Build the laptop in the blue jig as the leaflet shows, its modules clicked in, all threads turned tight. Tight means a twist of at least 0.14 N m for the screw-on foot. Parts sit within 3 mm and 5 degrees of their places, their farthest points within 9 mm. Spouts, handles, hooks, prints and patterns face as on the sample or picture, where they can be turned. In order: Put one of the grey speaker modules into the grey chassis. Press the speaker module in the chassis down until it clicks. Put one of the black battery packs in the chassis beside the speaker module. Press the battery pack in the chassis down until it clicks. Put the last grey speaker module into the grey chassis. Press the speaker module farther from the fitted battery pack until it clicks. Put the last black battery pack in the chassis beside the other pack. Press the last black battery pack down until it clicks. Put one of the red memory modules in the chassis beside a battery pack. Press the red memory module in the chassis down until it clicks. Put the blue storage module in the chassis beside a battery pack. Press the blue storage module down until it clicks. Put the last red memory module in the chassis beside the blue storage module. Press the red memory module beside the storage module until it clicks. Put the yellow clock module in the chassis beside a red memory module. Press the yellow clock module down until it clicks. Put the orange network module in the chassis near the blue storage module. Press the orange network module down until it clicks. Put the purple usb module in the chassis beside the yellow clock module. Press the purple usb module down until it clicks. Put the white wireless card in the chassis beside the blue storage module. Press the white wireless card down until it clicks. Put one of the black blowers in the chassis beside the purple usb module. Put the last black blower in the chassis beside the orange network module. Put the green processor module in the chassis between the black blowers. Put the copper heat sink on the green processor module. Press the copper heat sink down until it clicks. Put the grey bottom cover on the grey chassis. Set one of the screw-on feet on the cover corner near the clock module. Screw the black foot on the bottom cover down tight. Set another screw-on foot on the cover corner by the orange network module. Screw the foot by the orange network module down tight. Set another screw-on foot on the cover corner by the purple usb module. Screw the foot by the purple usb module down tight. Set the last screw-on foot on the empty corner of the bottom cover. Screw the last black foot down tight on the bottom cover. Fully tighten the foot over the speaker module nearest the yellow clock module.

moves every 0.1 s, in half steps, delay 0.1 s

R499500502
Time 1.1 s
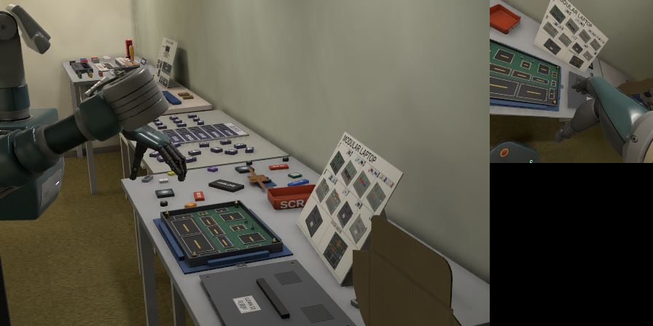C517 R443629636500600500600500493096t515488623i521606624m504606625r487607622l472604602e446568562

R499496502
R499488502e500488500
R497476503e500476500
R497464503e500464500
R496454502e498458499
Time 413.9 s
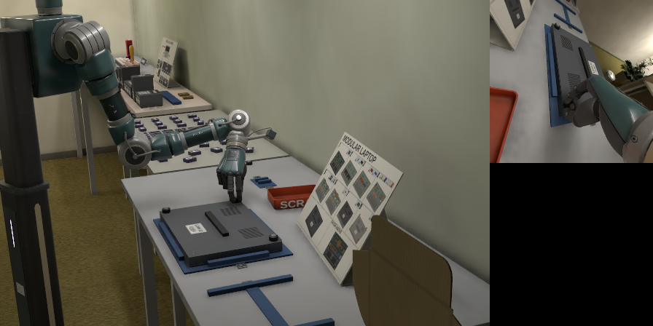C517 R488672724501600497476497403012t516536623i524557625m507568626r490543556l478542551e410638738

R496498499500500500500
hold
R494498501
hold
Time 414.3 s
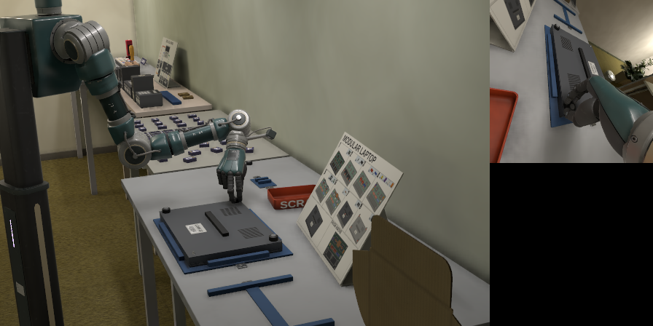C517 R488672723501600496476497403011t516536623i524557624m506568627r490543556l478542551e411638738

Ri499498499
Rt500505499i499499500m500493498
R493496502t500501500i500499500m500498500
Rt500499500i500501500m500501500
R493494502t500499500i500502500m500501500
R493494502t500498499m500502499
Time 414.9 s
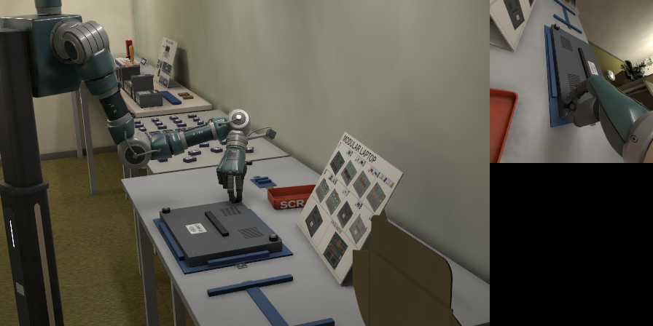C517 R488672724501600496476497403015t516534624i524559625m506570627r490543556l478542551e411638738

R494492501t500497500i500502500m500502500
Rt500493500i500508500m500505499r500499502l500499501
Rt500493501i500510500m500502499r500496504l500500503
Rt500493501i499510500m500499499r500499505l500499503
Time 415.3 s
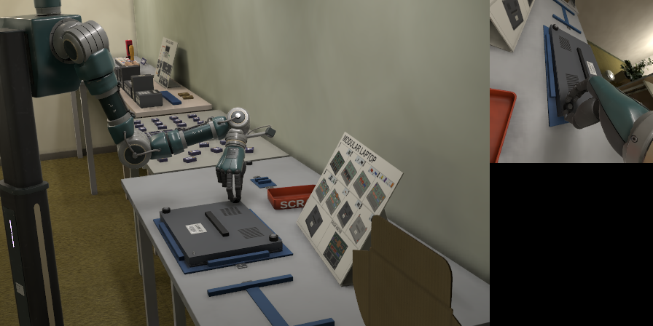C517 R487671724501600496476497403026t516529623i524566625m507574626r490542558l478541552e411638738

Ri499504500m500496499r500499503l501498506
Rr500501505
Ri500499500l500500503
Rl500500502
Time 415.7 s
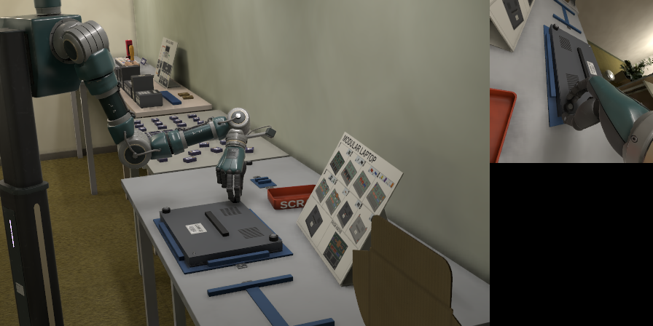C517 R487671724501600497476497403030t515525624i523570625m507570625r490541563l478540558e411638738

Rr500500502
R497496497
Rr500499501
Rr500499501l501499501
hold
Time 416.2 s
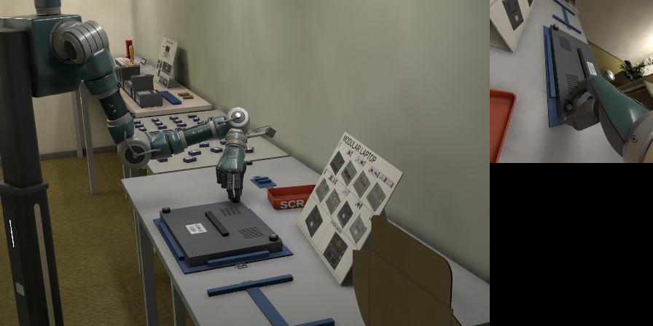C517 R487671723501600497476497403030t515525624i523570625m507570625r490540566l479539560e411638737

hold
R492504504503500500500
R488506506507492501500
R490506502507458501500
R496502499504420501500
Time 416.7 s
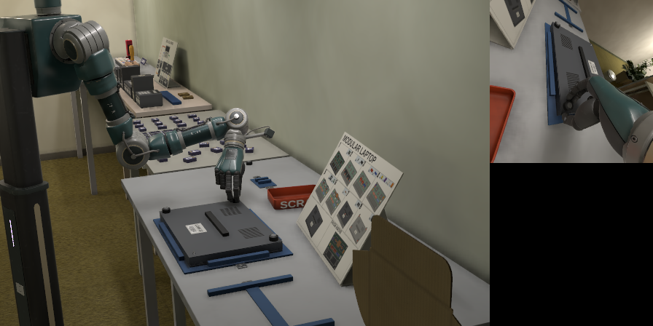C517 R486672724500600500486500401030t515525624i523570625m507570625r490540566l479539560e408639736

R495500496501396498500e432522406
R498498496501390498500e436514382
R498498496501390498500e446500364
R500498497501390498500
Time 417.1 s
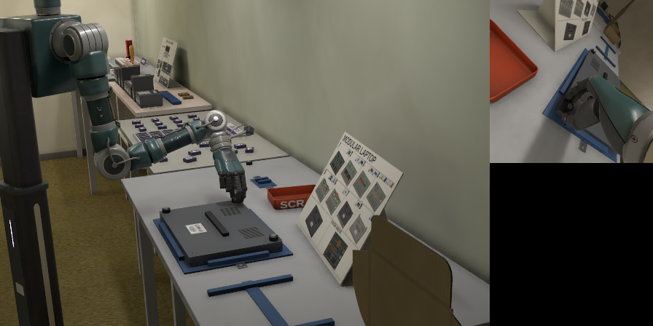C517 R486672724500600500557500418030t515525624i523570625m507570625r490540566l479539560e395642714

R500498497501390498500e463472357
R500496497503390497500
R501496498503390497500
R501496498503392497500e517422349
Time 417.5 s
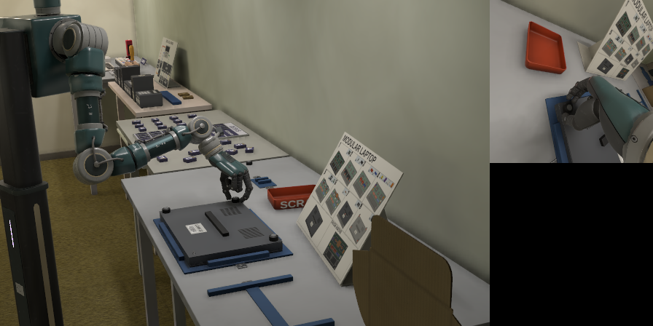C517 R486672724500600499598500481030t515525624i523570625m507570625r490540566l479539560e390634686

R503496497501392498500
R503496497501392498500
R504494498503400500500
R503494500503410500500
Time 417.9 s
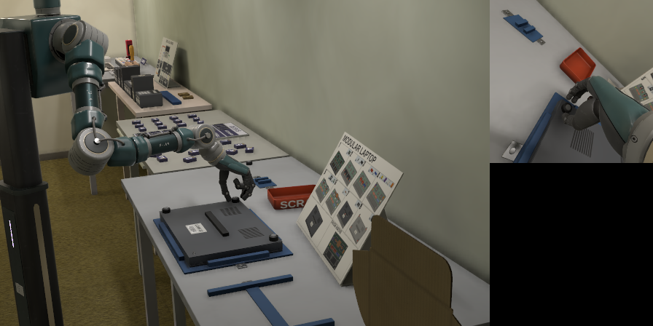C517 R485672724500600499585500552030t515525624i523570625m507570625r490540566l479539560e402612659

R504496501501430498500
R504500501501462498500
hold
R500500500
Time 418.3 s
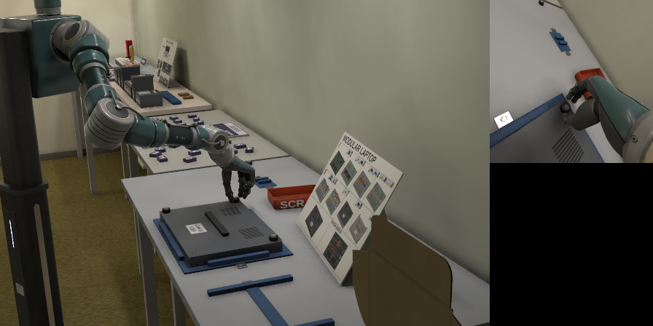C517 R486672724500600500564500576030t515525624i523570625m507570625r490540566l479539560e413598652

hold
hold
hold
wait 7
R492500504503500497500t500504500i500496500m500495500
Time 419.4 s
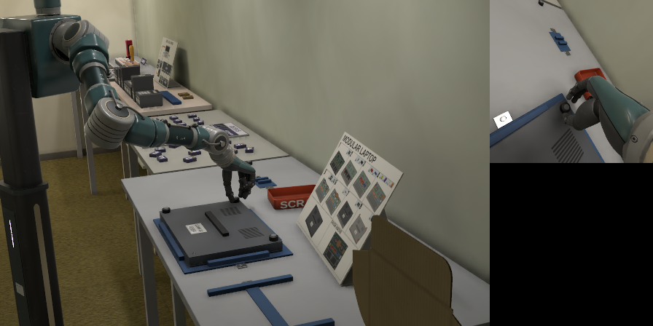C517 R486672724500600500565500576030t515525624i523570625m507570625r490540566l479539560e413599652

R486500502504500495500
R486502502t500504500i500496500m500495500
Rt500499500i500496500m500495500
Ri500496500
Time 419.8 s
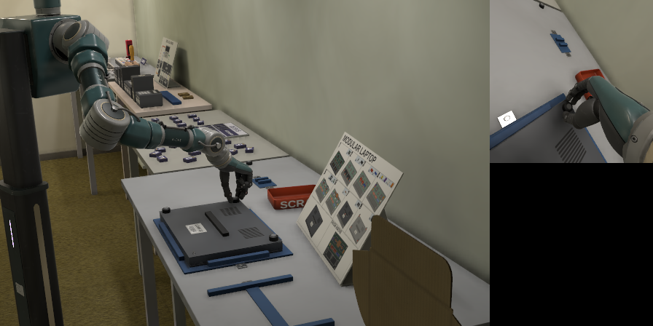C517 R484673724502600502565497576021t516528624i523565625m507564625r490540566l479539560e410599652

Rt500503499i500499500m500498499
Rt501518495i499494498m499493497r500500498l500501498
R497500500t503531488i498488495m499487493r500500497l500500497
Rl501500497
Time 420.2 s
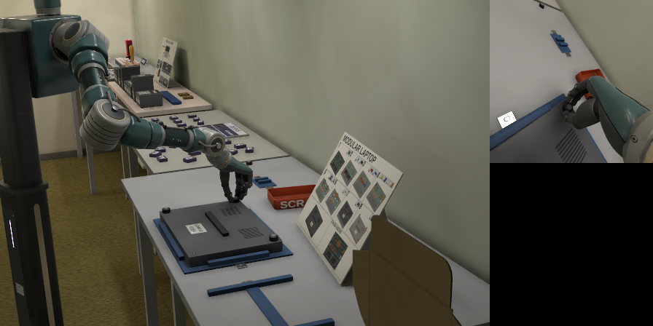C517 R484673724502600502565497576016t516532623i523562625m506562625r490540564l479539558e411599652

Rt502525491r500500497l501500497
Rt502523492m500487495r500500497
R499500502500512500500t502522492i499490497m500488495l500500498
R499502502500532500500t501521492i499491497m500489495r500500497l500500498
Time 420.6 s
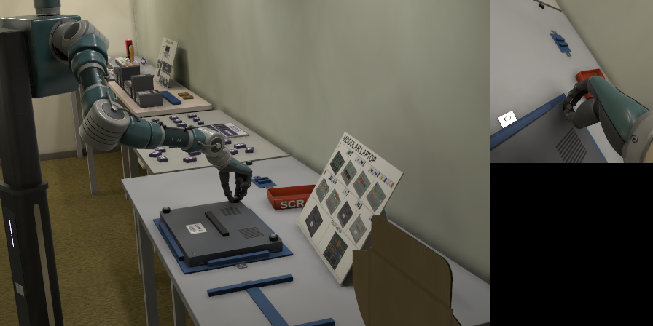C517 R484673724502600502567497575015t516532624i523562624m507562625r490540561l479539555e410600652

R496502502500548500500t501521493l500500498
R496502502500554500500t502521492r500501497l500501498
R497502503500556500500t504522492m498486494l500501498
R497502503500556500500
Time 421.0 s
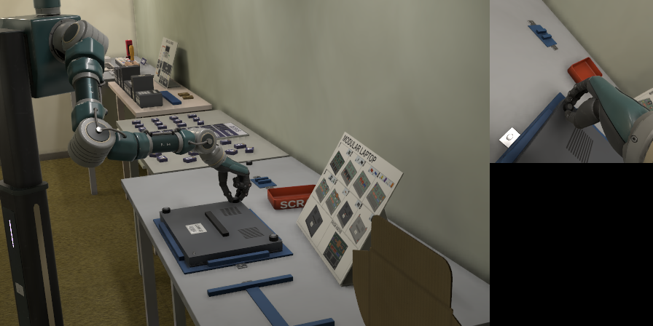C517 R484673724503600501588497547014t511533623i524561624m507564625r490541558l479540553e397616661

R496502502499556502500t508521493r499501498l500501499
R496504502499556502500t511520493i498493498l500501499
R500500500500484500500
Rt513519494r500502499l500501499
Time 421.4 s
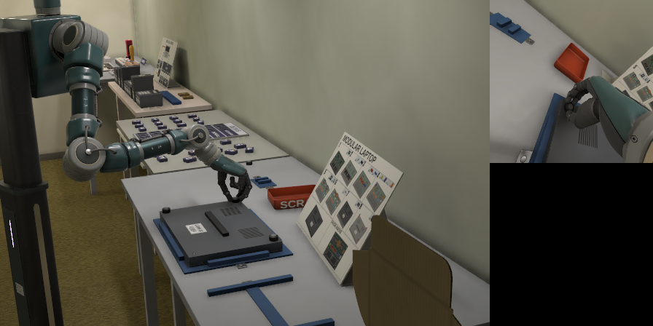C517 R484673725503600501597497525014t511533623i524560624m505564625r490542556l478541551e391625670

hold
hold
Rt505520492i498492497m500487494
R497500503500508500500t505518494i498493498m501488495
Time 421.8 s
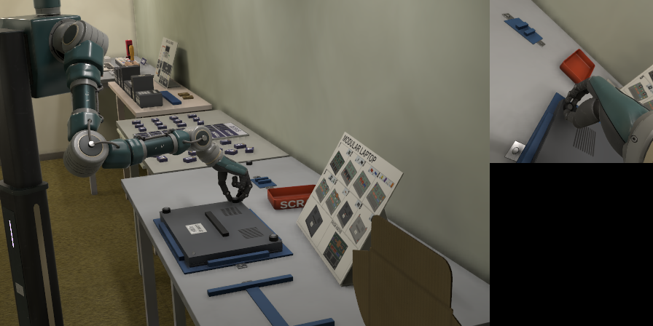C517 R485672724503600501593497536014t515533623i524561624m505563625r490543556l478542551e394620665

R497502503500526500500t505517494
R496502505500542500500
R495502503500550500500i499494498
R495502503500552500500t507516495m499488495
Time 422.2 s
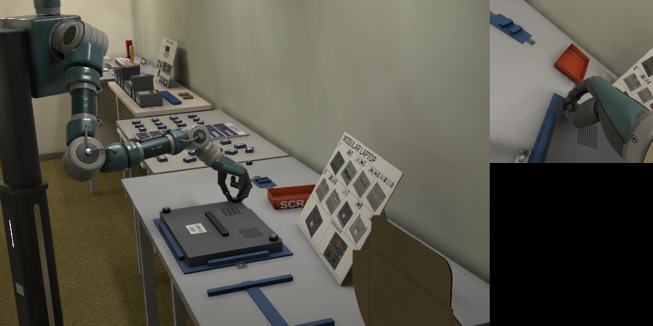C517 R485672725504600501599496513014t515533623i523560624m507565626r490543556l478542551e389628675

R496504502499552502500t505514496m499486494
R496504502499544502500t505515495m498484493
R494504501499526502500t502513496
Rt501512496i499498499
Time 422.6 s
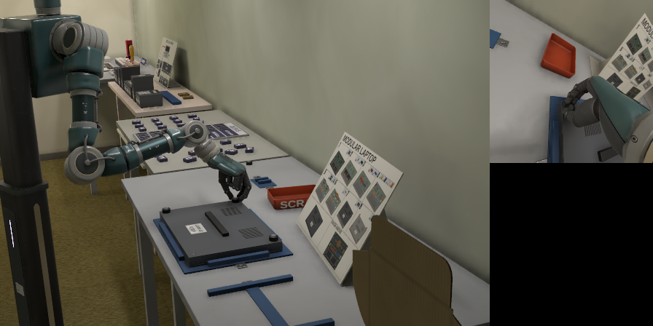C517 R485672725504600500599496485010t519537623i523558623m506566626r490543556l478542551e386635688

hold
hold
R493502497t500506498i500499500m500490496
R493500497t500501500m500498500
R495498496t500499500i500501500m500501500
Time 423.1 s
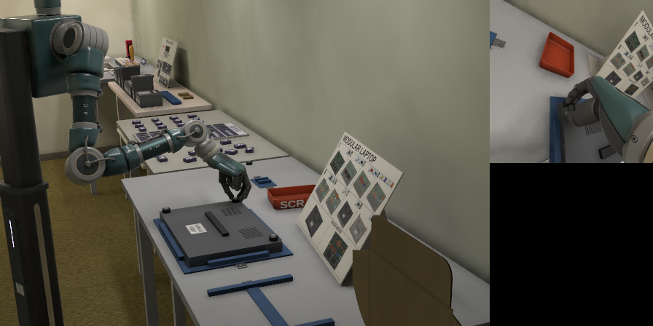C517 R485672725504600500599497485011t518537623i523559624m505567626r490543556l478542551e386635688

R495498496t500498500i500501500m500501500
R495496496t500498500i500502500m500501499
R497494497t500497500i500502500m500501499
Rt499493501i500506500m500503499r500498502l500499502
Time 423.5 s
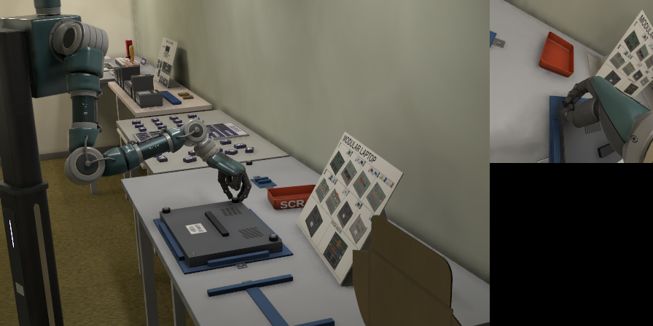C517 R485671725503600500599497484016t518534623i524561624m505569626r490543556l478542551e386635688

Rt498492501i500508501m500502499r500499504l500499503
Rt498493501i500509501m501500500r500498507l501498506
Rt498495501i500504501l501499503
Rr500500504
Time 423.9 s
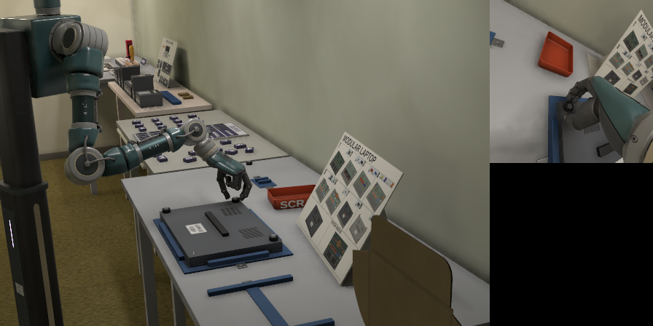C517 R485671725503600500599497484029t516526624i524570625m506570626r490541562l478540556e386635688

Rr500500502l500500502
Rr500500502
Rt499500500r500500502
R497500503r500500502l500500502
Rr500499501
Rr500499501
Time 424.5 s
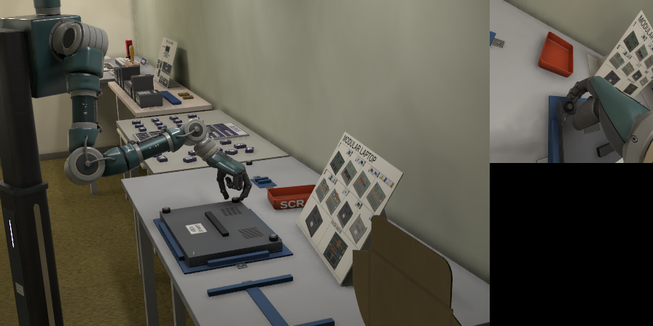C517 R485671725503600500599497484030t515524625i524570625m506570626r490541565l478540558e386635688

hold
hold
R497494500l501499501
R499486502t500497500i500502500m500502500
R500474513498498499500t500496500i500504500m500504500
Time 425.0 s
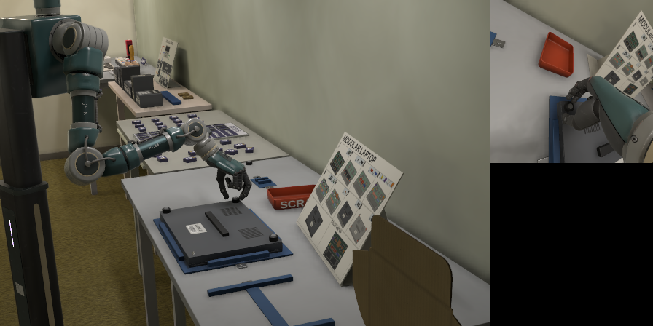C517 R484670725503600500599497484031t515524624i524570625m506570626r490540566l479539560e386635688

R502466530500492500500
R504468562500480500500i500502500
R505476589500470500500
R507486606500464500500e557502515
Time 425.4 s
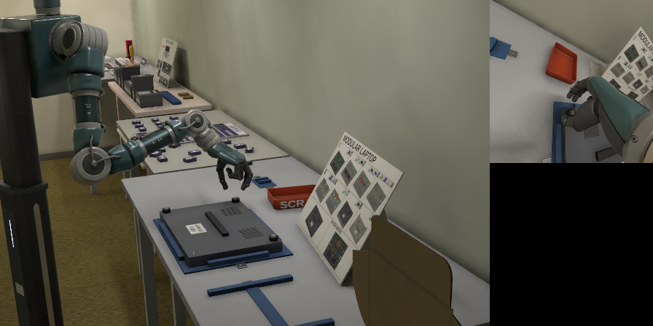C517 R485665736503600500600497496038t515521624i524573625m506574626r490540566l479539560e392636690

R508492612500460503500
R508496614500460503500
R507498616502460501500
R505498615500460500500
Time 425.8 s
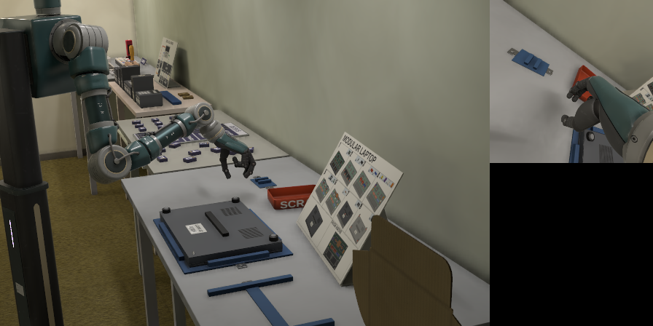C517 R487664758502600500597498523038t515521624i524573625m506574626r490540566l479539560e404637696

R505498615500460500500
R505498615502460501500
R504498613502460501500
R505496612502460501500
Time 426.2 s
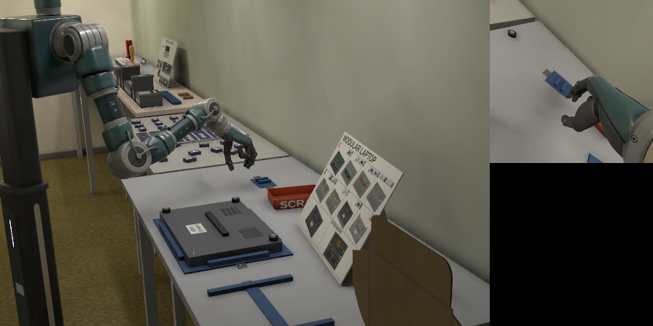C517 R488664781501600500587500549038t515521624i524573625m506574626r490540566l479539560e416636706

R504496613500462500500
R504498613500470500500
R502498615502478501500
R504498613503488500500
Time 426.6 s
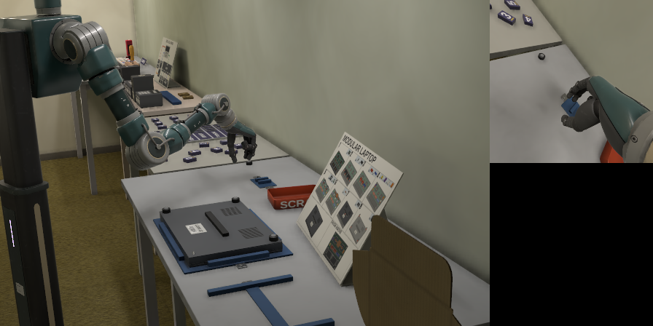C517 R489664804500600499574501567038t515521624i524573625m506574626r490540566l479539560e426634721

R504496613
R502498612
R502498612e526466593
R502504612e541452580
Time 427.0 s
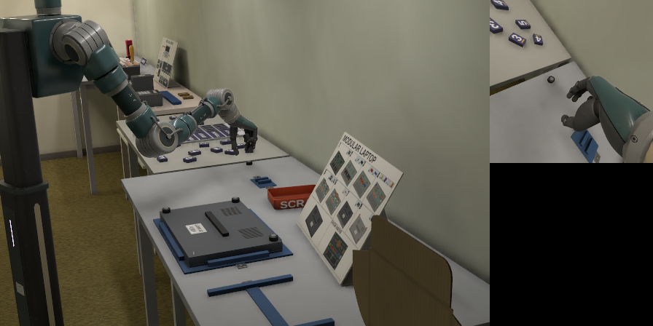C517 R490664827500600500573500568038t515521624i524573625m506574626r490540566l479539560e430629741

R504510606e550442571
R503524585500500500500e538450561
R502532558e517466552
R499534530
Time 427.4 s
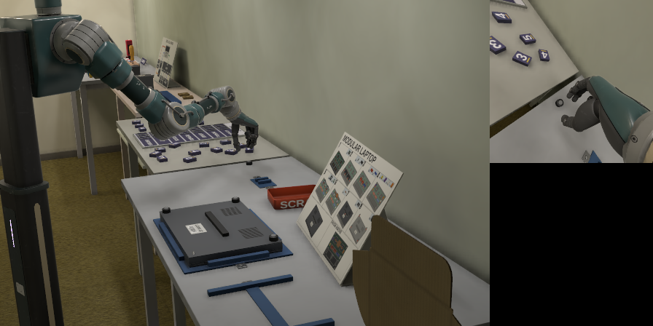C517 R492669844500600499573501568038t515521624i524573625m506574626r490540566l479539560e437620754

R496526512501500498500
R496514499
hold
hold
